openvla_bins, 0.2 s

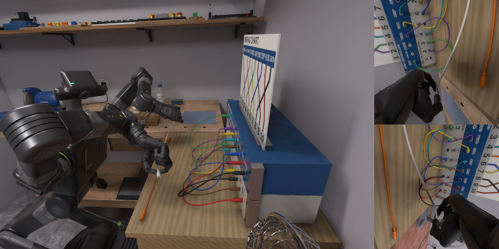R -90 162 632, 16 85 -50, 96 -3 26, 2, tips 18 34 107, 18 56 109, 7 46 62, -10 43 56, -22 42 50. L -53 -24 1047, 29 20 94, -91 -25 33, 2, tips 17 -35 106, 19 -57 108, 7 -46 62, -10 -43 55, -22 -42 50. Base. Camera 513, -4 -91 -41

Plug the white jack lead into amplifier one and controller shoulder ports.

139 107 141 123 99 123 0 128 131 126 128 126 126 128 128 128 128 128 128 128 128 128 137 116 119 134 151 146 0 129 126 126 129 130 126 128 128 128 128 128 128 128 128 128 128 128 128
